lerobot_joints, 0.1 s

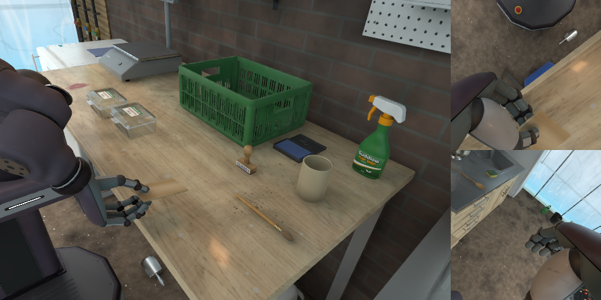R joints -53 19 7 78 -44 81 59, 483 81 461, 0 0 -100, 100 0 0, 114, tips 15 -24 137, 21 109 141, 4 109 141, -13 110 136, -28 111 118. L joints -78 70 -97 138 -146 -40 51, 401 310 77, 1 93 -38, 0 38 93, 0, tips 16 -34 139, 21 -48 140, 4 -47 141, -12 -47 135, -28 -46 121. Torso joints 515. Camera 858 134 494, -63 56 -54, 63 77 5
{"right_j1.pos": -53.0, "right_j2.pos": 18.9, "right_j3.pos": 6.6, "right_j4.pos": 78.4, "right_j5.pos": -43.9, "right_j6.pos": 80.7, "right_j7.pos": 59.0, "right_grip.pos": 100, "right_thumb_x.pos": 15.1, "right_thumb_y.pos": -24.4, "right_thumb_z.pos": 137.4, "right_index_x.pos": 21.1, "right_index_y.pos": 109.2, "right_index_z.pos": 140.6, "right_middle_x.pos": 3.9, "right_middle_y.pos": 109.5, "right_middle_z.pos": 140.5, "right_ring_x.pos": -12.6, "right_ring_y.pos": 110.0, "right_ring_z.pos": 135.9, "right_little_x.pos": -28.1, "right_little_y.pos": 111.1, "right_little_z.pos": 118.2, "left_j1.pos": -78.4, "left_j2.pos": 70.2, "left_j3.pos": -97.1, "left_j4.pos": 138.2, "left_j5.pos": -146.3, "left_j6.pos": -39.6, "left_j7.pos": 50.8, "left_grip.pos": 0, "left_thumb_x.pos": 15.6, "left_thumb_y.pos": -33.9, "left_thumb_z.pos": 139.3, "left_index_x.pos": 20.9, "left_index_y.pos": -48.2, "left_index_z.pos": 139.9, "left_middle_x.pos": 3.9, "left_middle_y.pos": -46.7, "left_middle_z.pos": 140.6, "left_ring_x.pos": -12.3, "left_ring_y.pos": -47.0, "left_ring_z.pos": 134.8, "left_little_x.pos": -27.7, "left_little_y.pos": -45.6, "left_little_z.pos": 120.9, "t1.pos": 515.0}

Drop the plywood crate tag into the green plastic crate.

{"right_j1.pos": -53.0, "right_j2.pos": 18.9, "right_j3.pos": 6.6, "right_j4.pos": 78.4, "right_j5.pos": -43.9, "right_j6.pos": 80.7, "right_j7.pos": 59.0, "right_grip.pos": 100, "right_thumb_x.pos": 15.1, "right_thumb_y.pos": -24.4, "right_thumb_z.pos": 137.4, "right_index_x.pos": 21.1, "right_index_y.pos": 109.2, "right_index_z.pos": 140.6, "right_middle_x.pos": 3.9, "right_middle_y.pos": 109.5, "right_middle_z.pos": 140.5, "right_ring_x.pos": -12.6, "right_ring_y.pos": 110.0, "right_ring_z.pos": 135.9, "right_little_x.pos": -28.1, "right_little_y.pos": 111.1, "right_little_z.pos": 118.2, "left_j1.pos": -78.6, "left_j2.pos": 70.1, "left_j3.pos": -97.9, "left_j4.pos": 138.3, "left_j5.pos": -146.7, "left_j6.pos": -39.7, "left_j7.pos": 50.5, "left_grip.pos": 0, "left_thumb_x.pos": 17.0, "left_thumb_y.pos": -52.8, "left_thumb_z.pos": 132.7, "left_index_x.pos": 19.8, "left_index_y.pos": -39.5, "left_index_z.pos": 136.1, "left_middle_x.pos": 4.3, "left_middle_y.pos": -41.1, "left_middle_z.pos": 137.9, "left_ring_x.pos": -11.9, "left_ring_y.pos": -45.9, "left_ring_z.pos": 134.0, "left_little_x.pos": -27.7, "left_little_y.pos": -45.6, "left_little_z.pos": 120.9, "t1.pos": 515.0}
